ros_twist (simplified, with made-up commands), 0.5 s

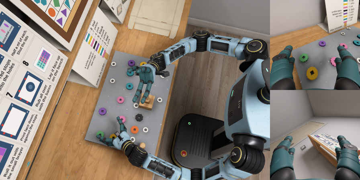R 539 90 442, 25 83 50, 31 -56 77, 112, tips 19 -66 131, 19 66 131, -19 66 131, -19 -66 131. L 633 219 116, 75 -45 -48, -51 -86 0, 112, tips 19 66 131, 19 -66 131, -19 -66 131, -19 66 131. Base. Camera 463 433 1264, 9 -37 -93, -97 -26 1

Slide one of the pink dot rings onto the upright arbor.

right_twist: {linear: {x: 0.063, y: -0.255, z: -0.385}, angular: {x: -0.20, y: 1.53, z: -0.42}}
right_gripper: {position: 0.112}
right_thumb: {thumb_x: 0.000, thumb_y: 0.000, thumb_z: 0.000}
right_index: {index_x: 0.000, index_y: 0.000, index_z: 0.000}
right_middle: {middle_x: 0.000, middle_y: 0.000, middle_z: 0.000}
right_ring: {ring_x: 0.000, ring_y: 0.000, ring_z: 0.000}
left_twist: {linear: {x: 0.000, y: -0.001, z: 0.000}, angular: {x: 0.00, y: 0.00, z: 0.00}}
left_gripper: {position: 0.112}
left_thumb: {thumb_x: 0.000, thumb_y: 0.000, thumb_z: 0.000}
left_index: {index_x: 0.000, index_y: 0.000, index_z: 0.000}
left_middle: {middle_x: 0.000, middle_y: 0.000, middle_z: 0.000}
left_ring: {ring_x: 0.000, ring_y: 0.000, ring_z: 0.000}
cmd_vel: {linear: {x: 0.000, y: 0.000}, angular: {z: 0.000}}
